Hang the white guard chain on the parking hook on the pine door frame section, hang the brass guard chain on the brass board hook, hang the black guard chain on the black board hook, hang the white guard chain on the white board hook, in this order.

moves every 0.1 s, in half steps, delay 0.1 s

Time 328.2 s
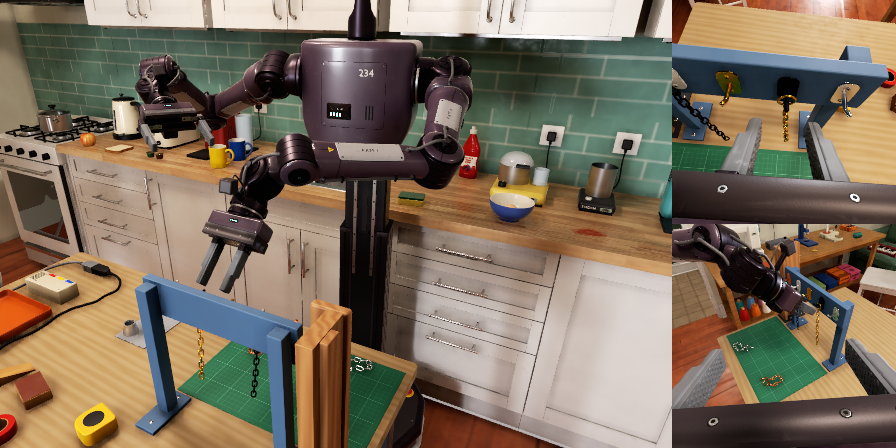C525 R424563492551539423418497443110e409567611 L453606420467568435411499545040e555565477

L484514468
L488512470498502500474
L494508483
L499500496500500500500
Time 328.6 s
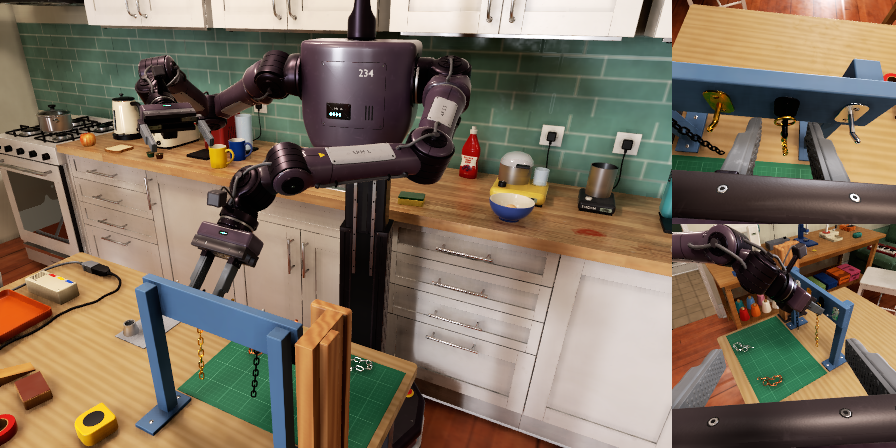C525 R424563492551539423418497443110e409567611 L449609413467568435411500545040e550562477

hold
hold
hold
hold
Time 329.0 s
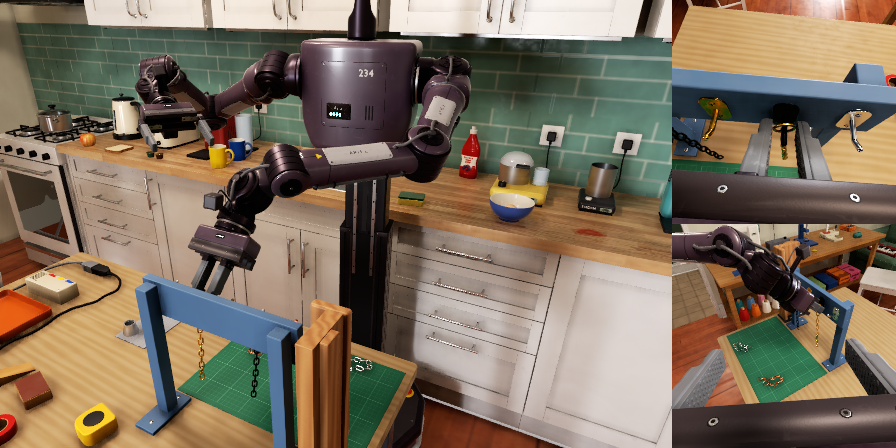C525 R424563492551539423418497443110e409567611 L448609412467568435411500545020e549561478

L504498501
hold
hold
hold
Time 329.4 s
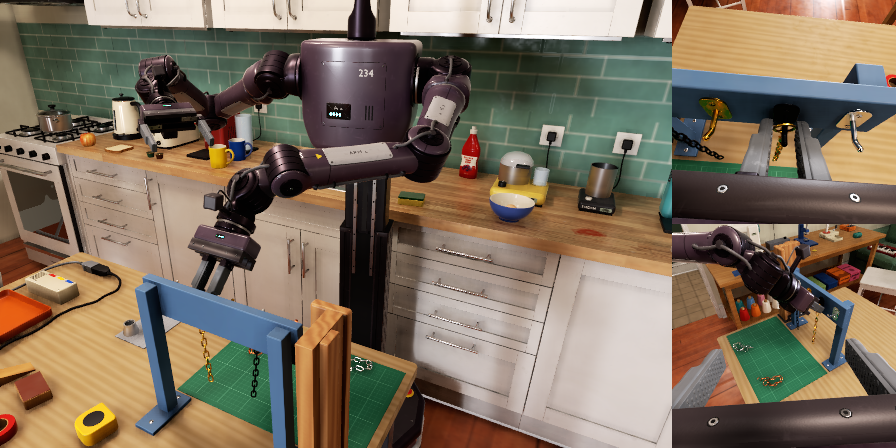C525 R424563492551539423418497443110e409567611 L448609412467568435411500545020e549561478

hold
hold
L506498501
hold
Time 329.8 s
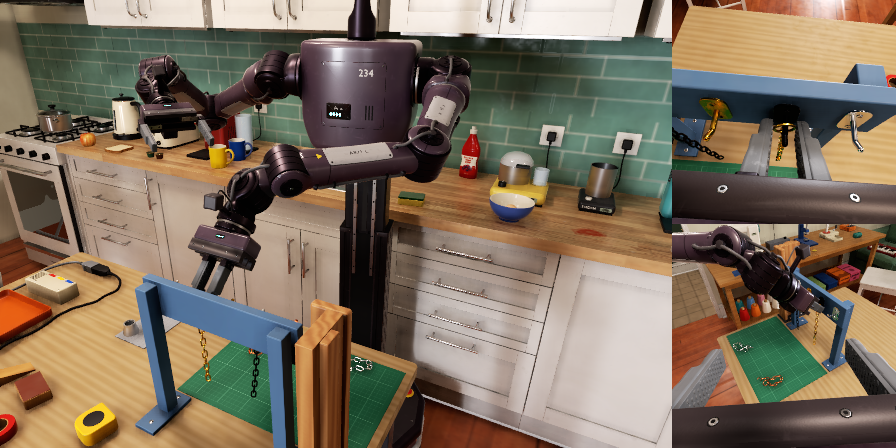C525 R424563492551539423418497443110e409567611 L448609412467568435411500545020e549561477

hold
hold
L505496507
L507492511
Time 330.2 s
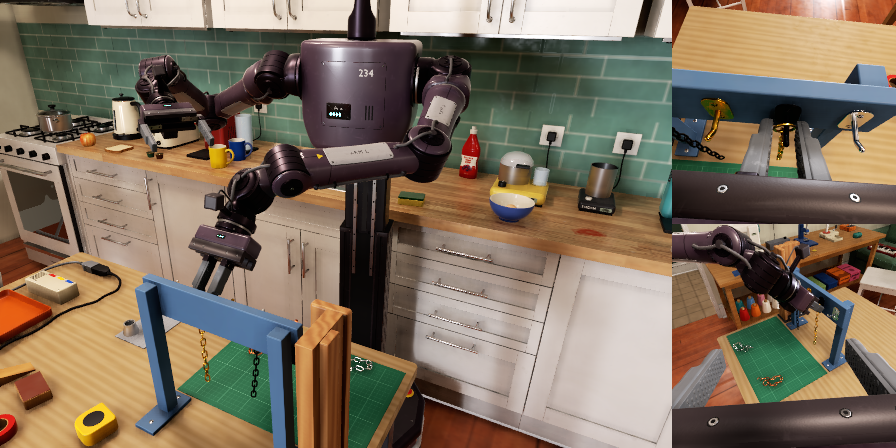C525 R424563492551539423418497443110e409567611 L449609412467568435411500545020e549561477

L508488513
L510486518
L513484524
L516484527
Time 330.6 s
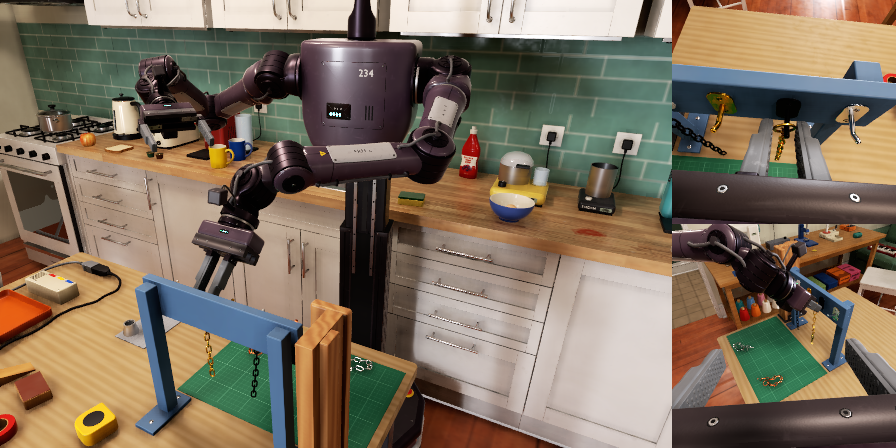C525 R424563492551539424418497443110e409567611 L450608414467568435411500545020e551562477

L525486524e522516501
L534490519
L542496506
L544498490
